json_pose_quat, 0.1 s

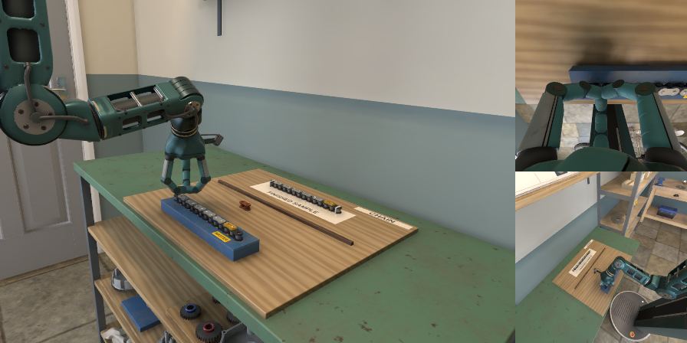R 361 65 66, 0 0 -100, -48 -88 0, 0, tips 0 -5 136, 6 3 136, -6 3 136. Base. Camera -4 -648 368, 60 74 -30, 78 -62 3
{"arm": {"position": [0.361, 0.065, 0.066], "rotation": [0.001, 0.969, -0.246, -0.001], "gripper": 0.000, "thumb": [0.000, -0.005, 0.136], "index": [0.006, 0.003, 0.136], "middle": [-0.006, 0.003, 0.136]}, "base": [0.000, 0.000, 0.000]}

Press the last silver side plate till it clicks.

{"arm": {"position": [0.359, 0.064, 0.068], "rotation": [0.001, 0.969, -0.246, 0.000], "gripper": 0.017, "thumb": [0.000, 0.012, 0.121], "index": [-0.016, -0.009, 0.113], "middle": [0.018, -0.011, 0.113]}}
